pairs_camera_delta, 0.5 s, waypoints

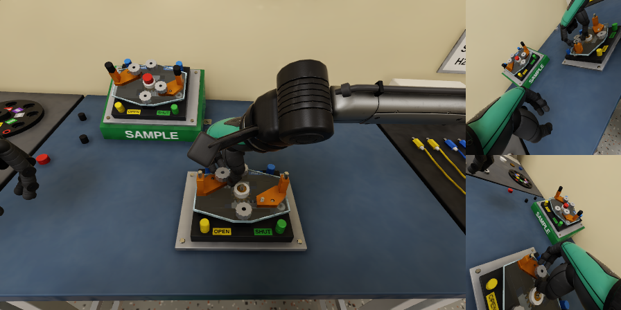R -16 32 409, -6 71 70, -58 -60 55, 26, tips 13 27 124, 24 68 125, 6 67 124, -10 41 57, -22 42 51. L -302 59 308, -6 73 68, -41 61 -68, 21, tips 15 -28 125, 24 -65 126, 6 -64 126, -10 -40 66, -22 -39 60. Base. Head -16 32. Camera 379, 5 -73 -69

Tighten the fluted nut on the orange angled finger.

R: position x=+1 y=-1 z=+0 rotation rx=+1.6 ry=-21.3 rz=-19.0 grip=+3 thumb thumb_x=+1 thumb_y=-2 thumb_z=+0 index index_x=+0 index_y=+0 index_z=+0 middle middle_x=+0 middle_y=+1 middle_z=+1 ring ring_x=+0 ring_y=-1 ring_z=+5 little little_x=+1 little_y=-2 little_z=+5 | L: position x=+0 y=+0 z=+0 grip=+1 thumb thumb_x=+0 thumb_y=+1 thumb_z=+0 ring ring_x=+0 ring_y=+0 ring_z=-1 little little_x=+0 little_y=+0 little_z=+0 | base forward=+0 left=+0 turn_left=+0.0 | head pan=-0.2 tilt=-0.1
